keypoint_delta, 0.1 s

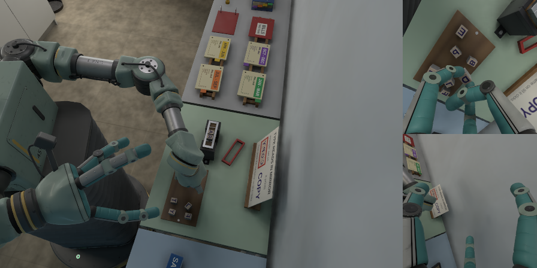R -107 431 187, 86 20 48, 52 -32 -79, 142, tips 0 -82 147, 71 41 147, -71 41 147. L -25 870 338, 7 99 12, 54 -14 83, 29, tips 0 -28 102, 17 -10 146, -17 -9 147. Camera 959, 0 86 51, 100 0 0

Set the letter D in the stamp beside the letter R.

R500500500501500500500500500 L508481522506504471503498515t500500500i493500498m507501497
